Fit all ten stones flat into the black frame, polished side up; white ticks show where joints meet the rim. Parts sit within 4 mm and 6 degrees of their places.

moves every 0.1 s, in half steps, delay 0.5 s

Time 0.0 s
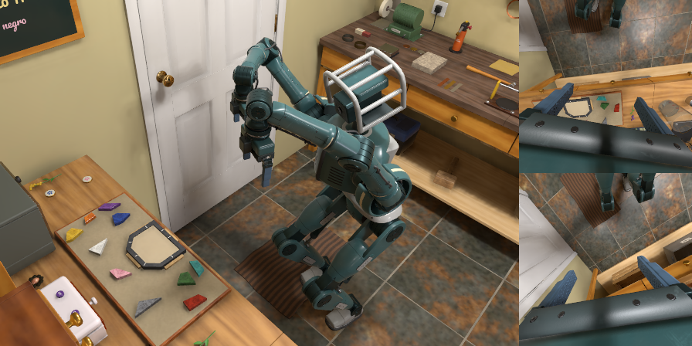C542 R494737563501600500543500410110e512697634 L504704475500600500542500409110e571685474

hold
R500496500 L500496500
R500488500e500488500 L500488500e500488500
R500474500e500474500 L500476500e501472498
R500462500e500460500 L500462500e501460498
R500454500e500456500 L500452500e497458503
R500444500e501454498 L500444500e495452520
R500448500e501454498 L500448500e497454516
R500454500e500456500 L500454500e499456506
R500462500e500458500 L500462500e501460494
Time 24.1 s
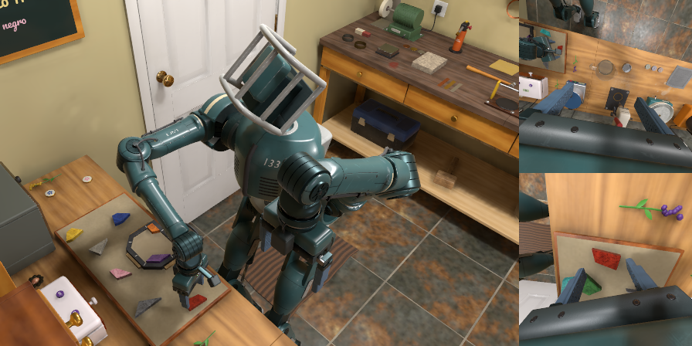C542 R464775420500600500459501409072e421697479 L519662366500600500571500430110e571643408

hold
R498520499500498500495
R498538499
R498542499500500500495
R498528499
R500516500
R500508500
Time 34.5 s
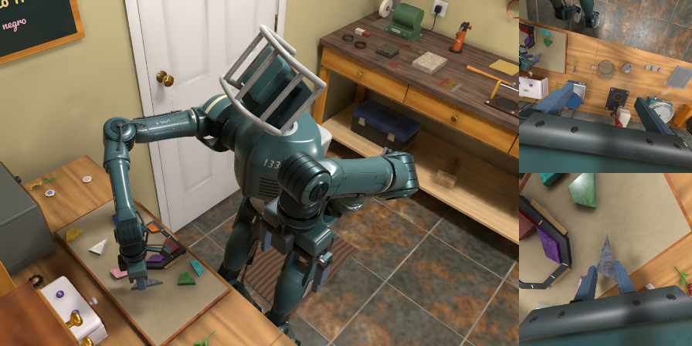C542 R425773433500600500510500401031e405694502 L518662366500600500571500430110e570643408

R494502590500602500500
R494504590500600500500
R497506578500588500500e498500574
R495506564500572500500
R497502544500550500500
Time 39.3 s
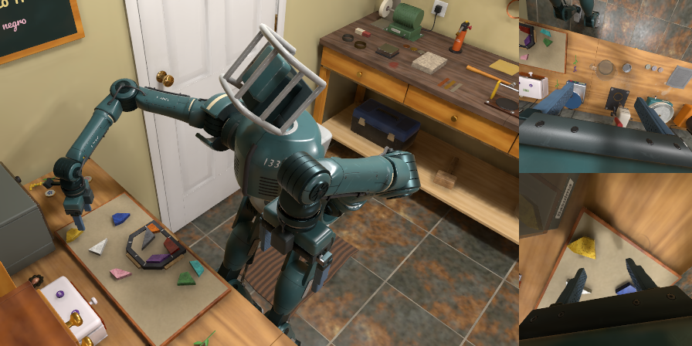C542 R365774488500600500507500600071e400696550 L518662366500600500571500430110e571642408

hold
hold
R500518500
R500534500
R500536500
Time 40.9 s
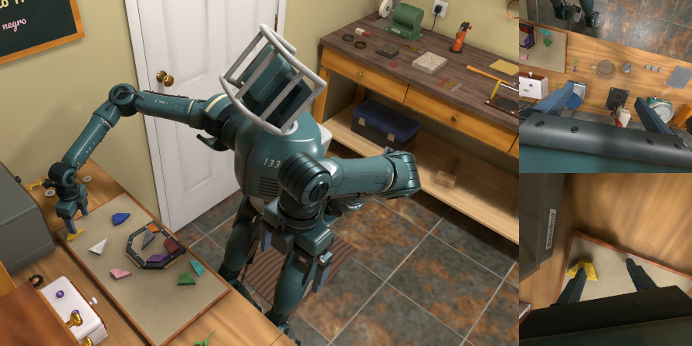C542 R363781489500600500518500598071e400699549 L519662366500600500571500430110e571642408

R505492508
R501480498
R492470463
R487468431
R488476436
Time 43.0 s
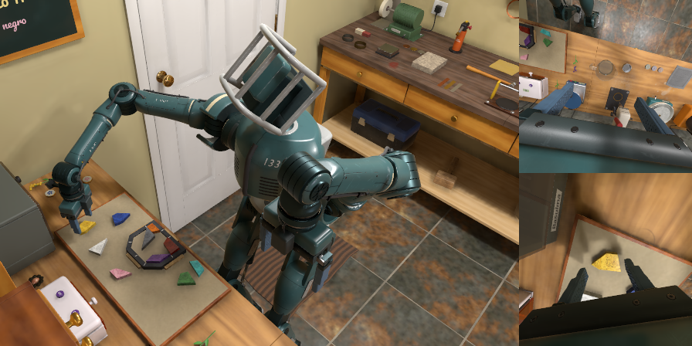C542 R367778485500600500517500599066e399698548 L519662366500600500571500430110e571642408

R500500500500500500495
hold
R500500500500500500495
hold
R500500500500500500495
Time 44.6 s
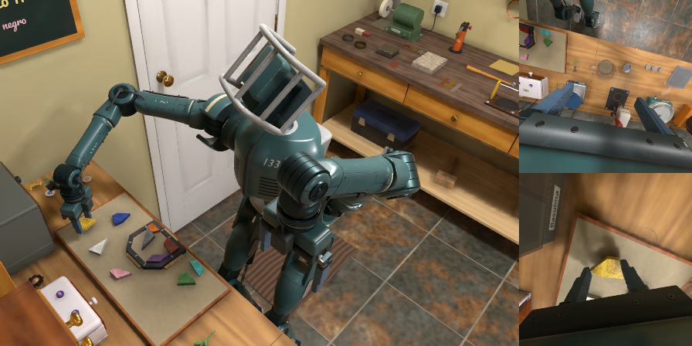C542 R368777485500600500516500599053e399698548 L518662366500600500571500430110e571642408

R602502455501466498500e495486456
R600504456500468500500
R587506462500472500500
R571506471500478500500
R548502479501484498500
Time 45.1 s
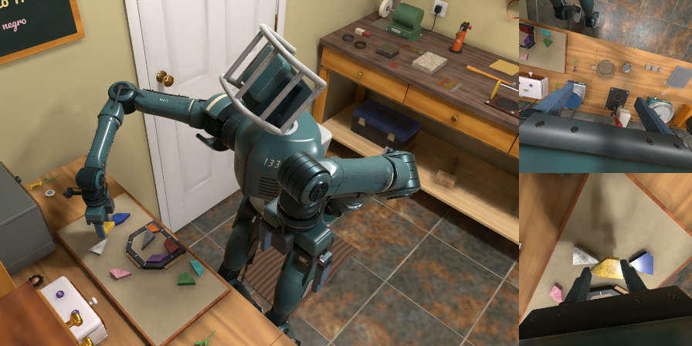C542 R390773475499600500492500600053e399696547 L519662366500600500571500430110e571642408

R531500486501490498500
R515500493
R505500498500498500500
hold
hold
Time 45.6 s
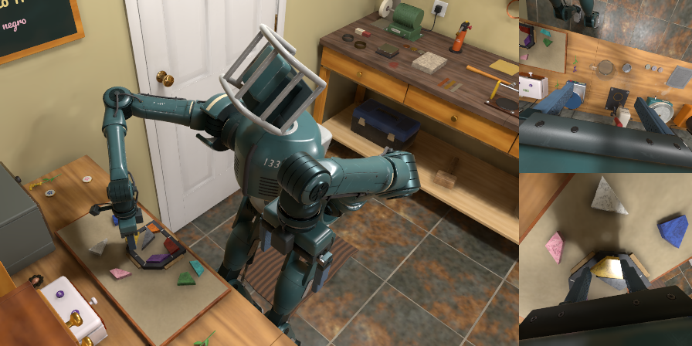C542 R413774466499600500467499594053e398694535 L519662366500600500571500430110e571643408

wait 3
R497506501
R497512501
R497516501
R500516500
R500514500
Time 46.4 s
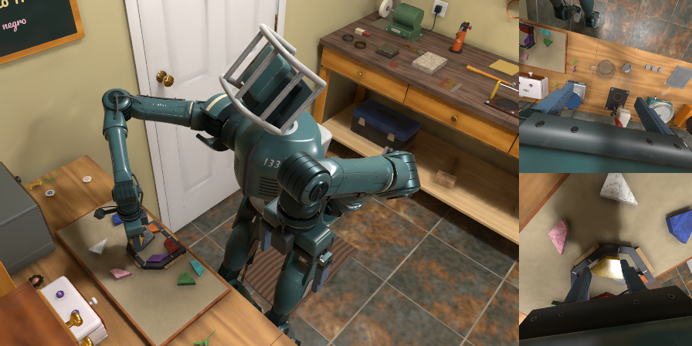C542 R415774465499600501465499593053e398694533 L519662366500600500571500430110e571643408

R500512500
R500510500
R500508500
hold
R500502500
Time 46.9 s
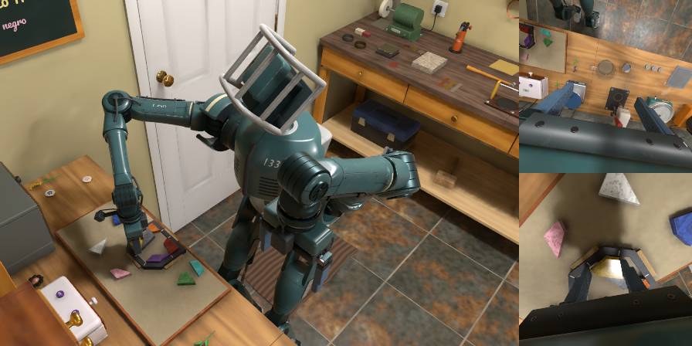C542 R414778465499600501465499594053e398695533 L519662366500600500571500430110e571643408

hold
hold
R500502500500500500510
R500502500500500500505
hold
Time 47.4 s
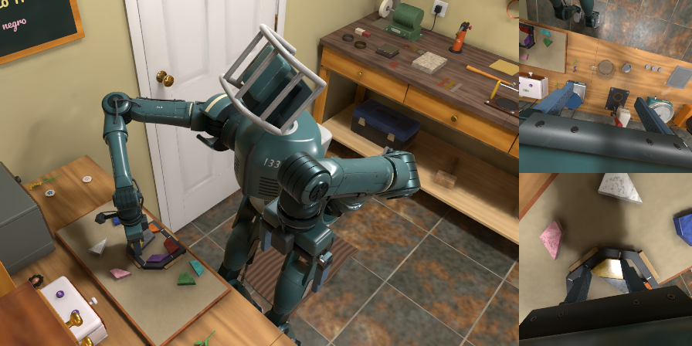C542 R414779465499600501465499594053e398696532 L519662366500600500571500430110e571643408

hold
R500490500
R500474500
R494470483498498499497e502482494
R482480457500494500500
R468490426500490500500
R457498399500486500500
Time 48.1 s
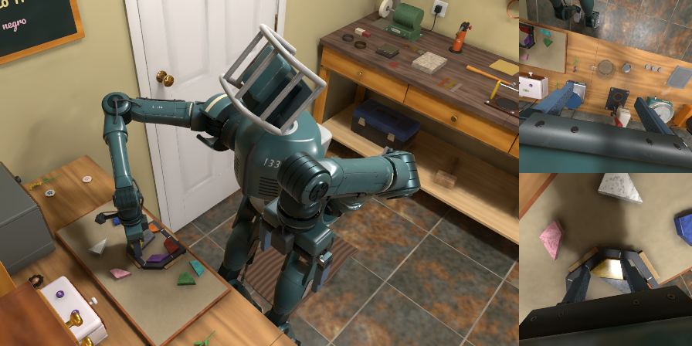C542 R414780465499600501465499594058e398696532 L519662366500600500571500430110e571643408

R459500404500486500500
R473500435
R486498469500496500500
R495500492
hold
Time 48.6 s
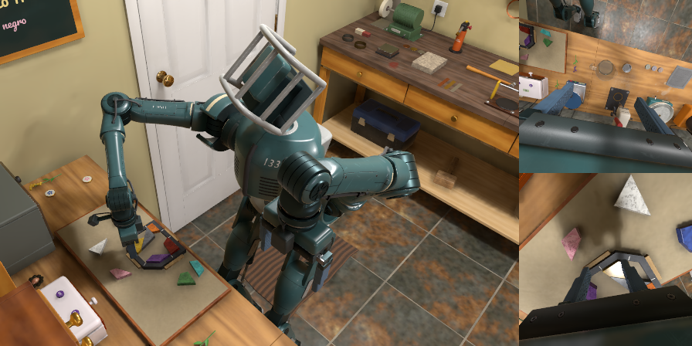C542 R410775454500600500460500592055e399695521 L519662366500600500571500430110e571643408

hold
hold
hold
R500520500499500502495
R500540500
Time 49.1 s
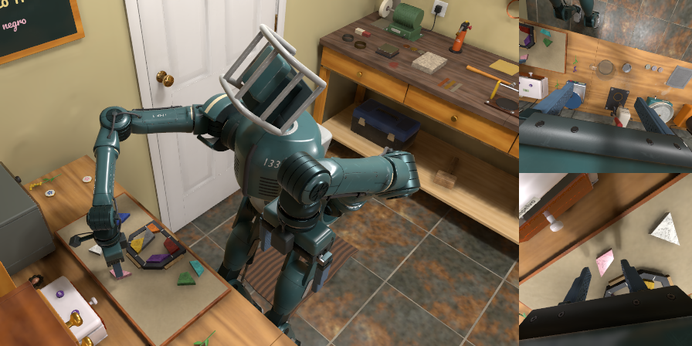C542 R405775442500600501455499589055e401696513 L518662366500600500571500430110e571643408

R500540500500500500500
R500526500500500500495
R500512500
hold
R500502500
R500502500500500500495
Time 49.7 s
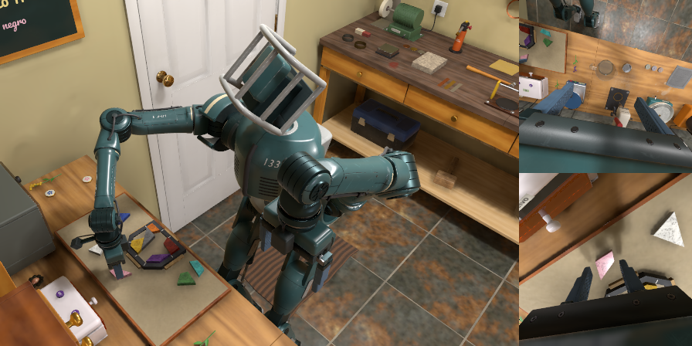C542 R405778442499600500455499589050e401698513 L519662366500600500571500430110e571643408

hold
R500500500500500500495
hold
R500500500500500500495
hold
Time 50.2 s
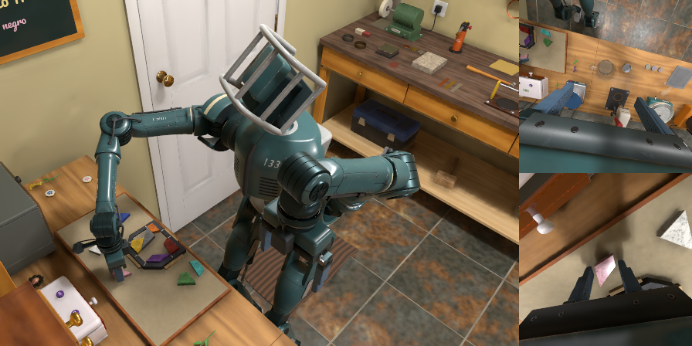C542 R405782442499600500455499589040e401700512 L519662366500600500571500430110e571643408

hold
hold
R501478503
R503460510500498500500
R507452526500480500500e494470532
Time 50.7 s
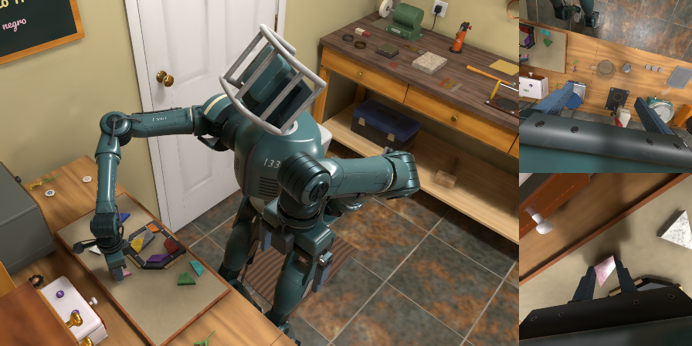C542 R405782442499600500455499589035e401700512 L519662366500600500571500430110e571643408

R512460547500458500500e492472550
R517476568500434500500e490482567
R522492585501420498500e491492582
R523502592503414499500
R524504590502414501500
R522506579502424501500
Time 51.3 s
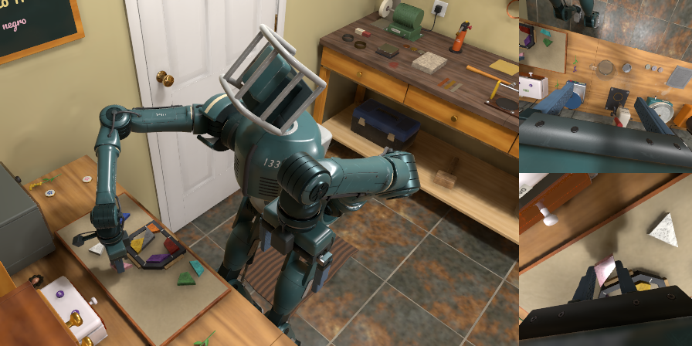C542 R406775446499600500446499584035e400696515 L519662366500600500571500430110e571643408

R517506564500438500500
R512504543501458498500
R507500526500474500500
R504500512502488501500
hold
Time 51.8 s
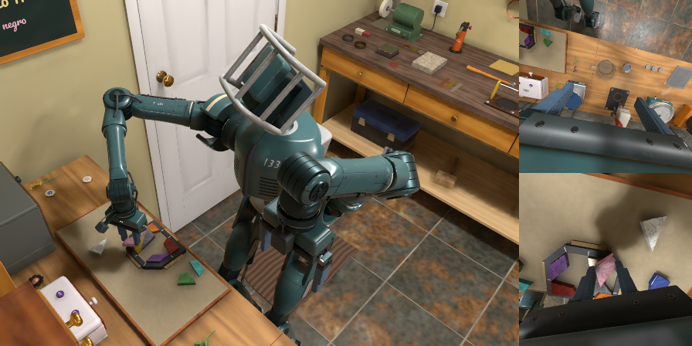C542 R411773468499600499404499529035e398694536 L518662366500600500571500430110e570643408

hold
hold
hold
hold
hold
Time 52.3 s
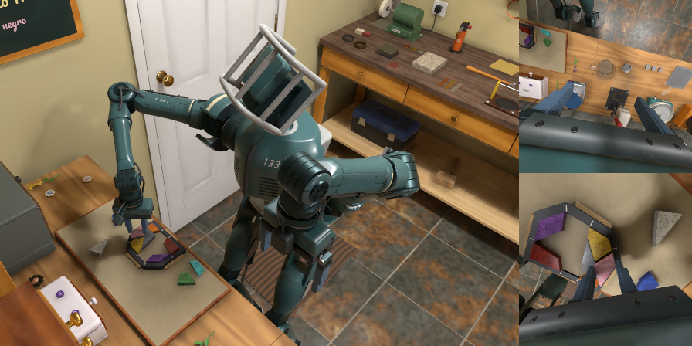C542 R414774476499600500400499501035e399696546 L519662366500600500571500430110e571643408

R500504500500498500500
R501508498
R501508498
R501506498
R500508500
R500510500
R500510500
R500508500
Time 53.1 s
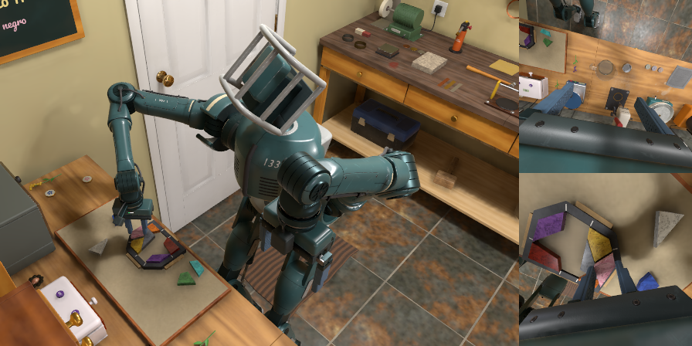C542 R414775476499600500400499500035e399696546 L519662366500600500571500430110e571643408

hold
R500502500
hold
hold
R500500500
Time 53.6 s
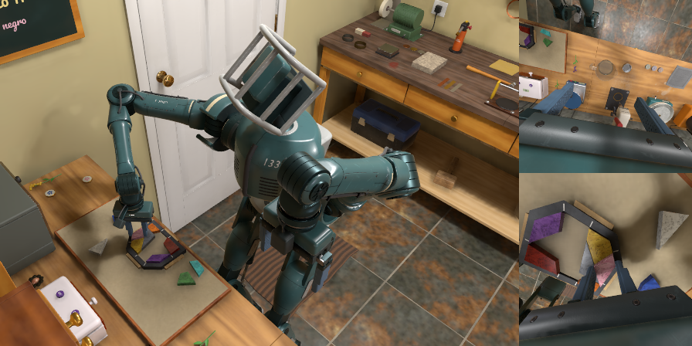C542 R414777476499600500400499500035e399697545 L518662366500600500571500430110e571643408

hold
hold
R500500500500500500510
R500500500500500500505
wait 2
R500494500e501492498
R500484500e501488503
R491480512500494500517e504490518
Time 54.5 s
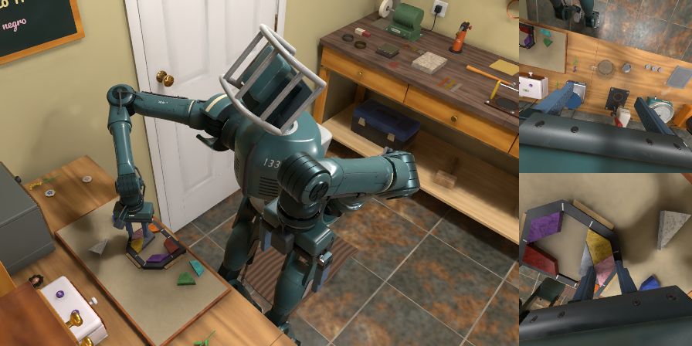C542 R414778476499600500400499500042e399697545 L519662366500600500571500430110e571643408

R475486533500482500500
R453494557500468500534
R435498576500458500500
R432500579500456500500
R439500571500458500500
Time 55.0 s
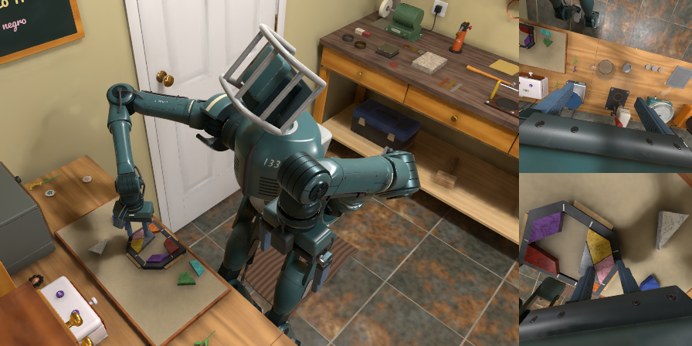C542 R414776476499600500400499500040e399696546 L518662366500600500571500430110e571642408

R455500554502468501500
R470500534502478501500
R483500517502488501500
R493500508
hold
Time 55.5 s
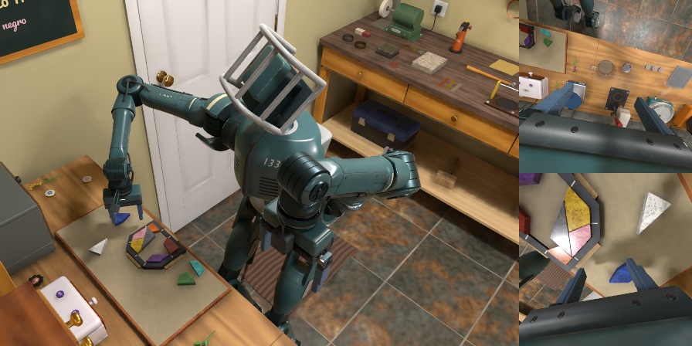C542 R400774492500600499405500469075e405699566 L518662366500600500571500430110e571642408

R500500500500500500500
hold
hold
R501522498500500500495
R501540498
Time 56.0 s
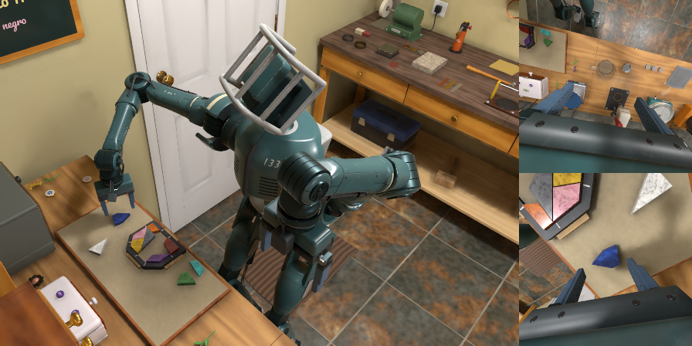C542 R394774498500600499410500456075e407700570 L519662366500600500571500430110e571642408

R500542500
R500528500500500500495
R500516500
R500508500
hold
hold
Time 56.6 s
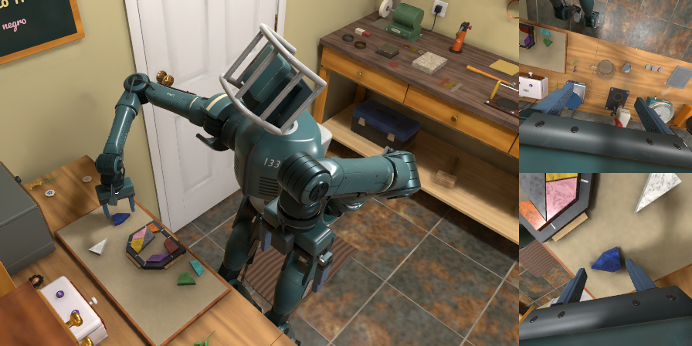C542 R394780498500600500410500456070e406701569 L519662366500600500571500430110e571642408

R500500500500500500495
hold
R500500500500500500495
hold
R500500500500500500495
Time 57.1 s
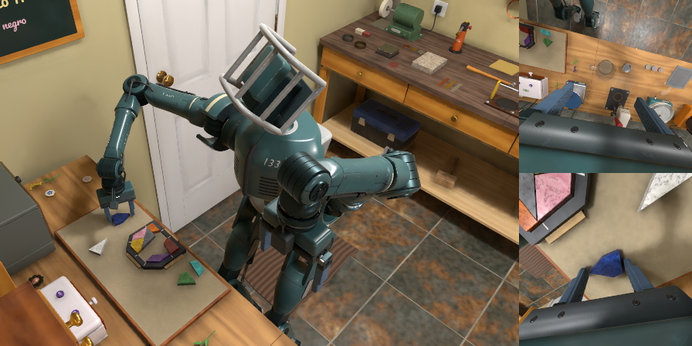C542 R394783498500600500410500456065e406702568 L519662366500600500571500430110e571642408

hold
hold
hold
R503478499e503490503
R507460492500498500500e502486505
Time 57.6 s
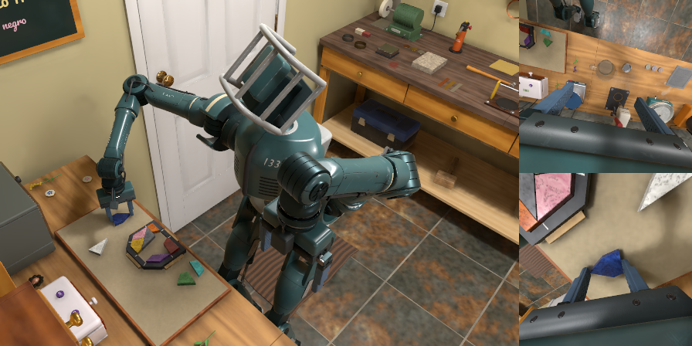C542 R394783498500600500410500456056e406702568 L519662366500600500571500430110e571642408

R522452470500492500500e493484485
R540460449500486500500e483480460
R559476422500480500500
R572492405500476500500
R579500397500474500500
R578504399500474500500e479484379
R569504412498478499500e490490390
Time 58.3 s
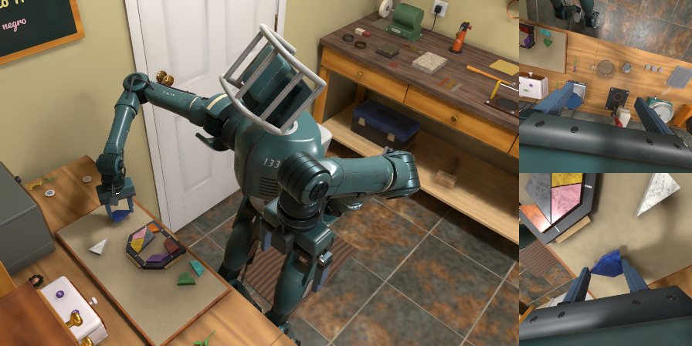C542 R396776496500600499411500454056e406700567 L519662366500600500571500430110e571642408

R557504427498482499500e497492409
R538502450498488499500
R522502470498492499500
R512500485
R504500495500498500500
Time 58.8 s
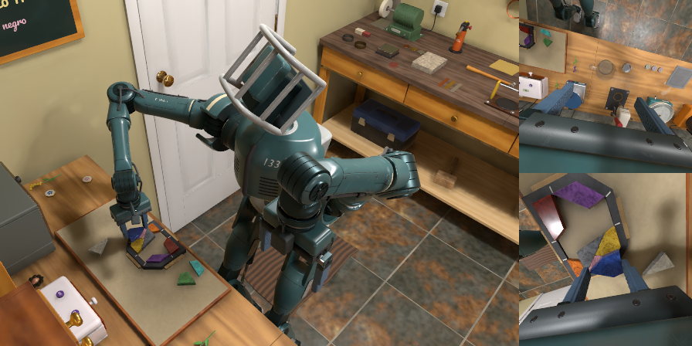C542 R414774473500600500423500437056e399695542 L518662366500600500571500430110e571642408

hold
hold
hold
hold
hold
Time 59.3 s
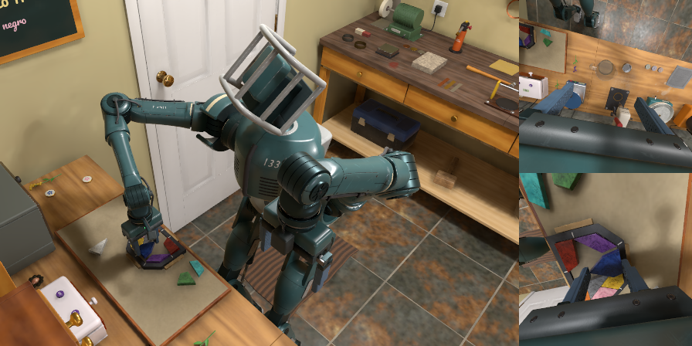C542 R424775461500600499430499429056e399694527 L519662366500600500571500430110e571643408

R499504502
R499510502
R499514502
R500516500
R500516500
R500514500
R500510500
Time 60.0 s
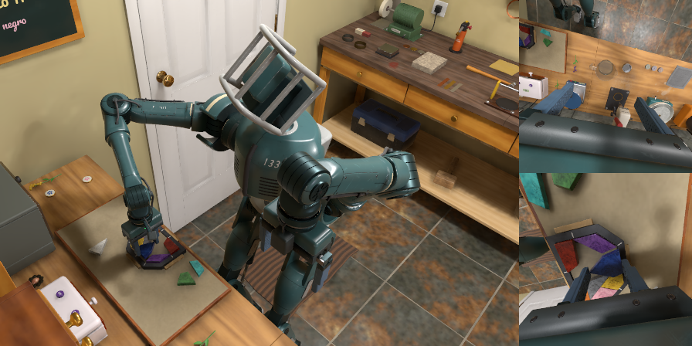C542 R423775461500600499430500429056e399694527 L519662366500600500571500430110e571643408

R500508500
hold
R500502500
hold
hold
